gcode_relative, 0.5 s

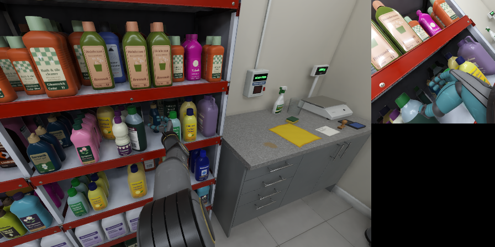R 592 -80 1259, 89 46 -1, 46 -88 7, 45, tips 13 10 105, 20 68 106, 5 68 105. Base. Head -31 29. Camera 18 112 1585, 75 -45 -49, -52 -86 0

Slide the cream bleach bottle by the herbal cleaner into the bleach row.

G91 G1 X-0.5 Y-0.4 Z0.2 A0.0 B0.0 C0.0 S45.7
M100 (base) 0.3 -0.1 0.0
